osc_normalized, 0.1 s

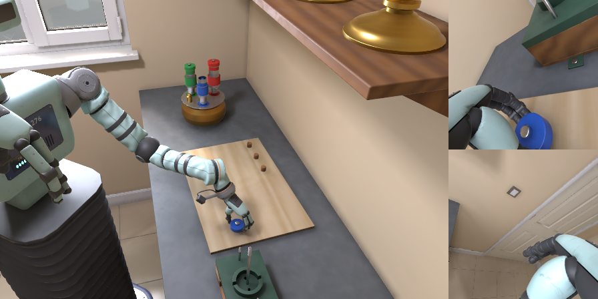R 497 -263 632, 0 0 -100, 100 0 0, 81, tips 13 -10 103, 18 89 104, 3 90 105. L 578 234 37, 0 0 -100, -100 9 0, 42, tips 13 -10 105, 20 -65 105, 5 -65 105. Base. Camera 841 -446 920, -33 71 -62, 91 42 0

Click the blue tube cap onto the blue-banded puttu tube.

[0.001, -0.002, -0.001, 0.000, 0.000, 0.000, -1.00, 0.000, 0.000, 0.000, 0.000, 0.000, 0.000, 0.000, 0.000, 0.000, -0.060, 0.075, 0.060, -0.004, 0.010, 0.013, 0.36, 0.000, 0.000, 0.000, 0.000, 0.000, 0.000, 0.000, 0.008, -0.001, 0.000, 0.000, 0.000]
